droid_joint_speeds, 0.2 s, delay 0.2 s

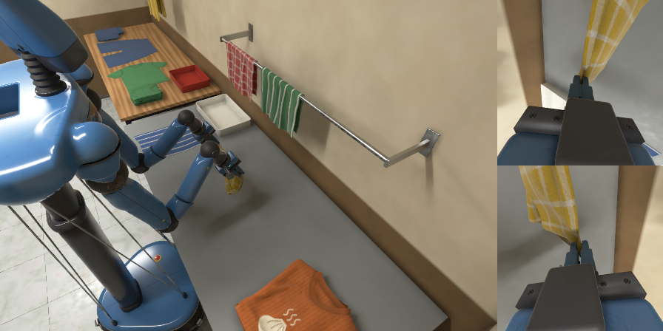R joints -16 12 122 -9 -102 -78, 554 -112 216, 55 0 -83, 83 0 55, 9. L joints -13 12 124 -7 -102 -80, 554 135 216, 55 0 -83, -83 -1 -55, 4. Torso joints 687. Base. Camera 149 -913 1133, 35 62 -70, 87 -50 -1

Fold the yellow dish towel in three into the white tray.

[0.00, 0.00, 0.00, 0.00, 0.00, 0.00, 0.95, 0.00, 0.00, 0.00, 0.00, 0.00, 0.00, 0.94, 0.000, 0.000, 0.000, 0.00]
